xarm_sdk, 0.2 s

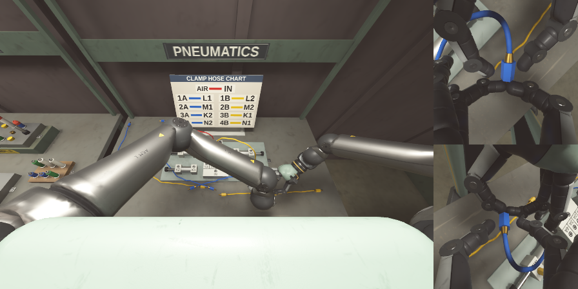R 314 -243 148, -37 66 -66, 59 71 38, 30, tips 0 -24 145, 23 102 129, 0 23 147, -23 102 130. L 297 -222 128, 28 -32 -91, -78 -63 -2, 0, tips 0 9 128, 23 -78 145, 0 -6 130, -23 -78 145. Base. Head 0 57. Camera 124 -4 818, 54 0 -84, 0 -100 0
right.set_servo_cartesian([314.0, -243.0, 147.6, 150.1, -40.7, 160.9])
right.set_gripper_position(200)
right.move_thumb(0.0, -24.4, 144.8)
right.move_index(23.0, 102.5, 128.9)
right.move_middle(0.0, 22.9, 146.6)
right.move_ring(-23.0, 102.0, 129.6)
left.set_servo_cartesian([297.0, -221.6, 128.0, -178.7, -25.1, -51.6])
left.set_gripper_position(0)
left.move_thumb(0.0, 9.3, 128.0)
left.move_index(23.0, -78.1, 145.2)
left.move_middle(0.0, -6.2, 130.0)
left.move_ring(-23.0, -78.1, 145.3)
base.move(0.0, 0.0, 0.0)
head.move(0.0, 57.2)

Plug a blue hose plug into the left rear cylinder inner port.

right.set_servo_cartesian([313.8, -243.1, 147.6, 150.1, -40.7, 160.9])
right.set_gripper_position(183)
right.move_thumb(0.0, -22.4, 144.8)
right.move_middle(0.0, 20.9, 146.6)
right.move_ring(-23.0, 102.2, 129.4)
left.set_servo_cartesian([297.3, -221.7, 128.0, -178.7, -25.1, -51.6])
left.move_thumb(0.0, -7.5, 115.7)
left.move_index(23.0, -77.7, 145.3)
left.move_middle(0.0, 20.9, 106.0)
left.move_ring(-23.0, -77.7, 145.4)
base.move(0.1, 0.1, 0.0)
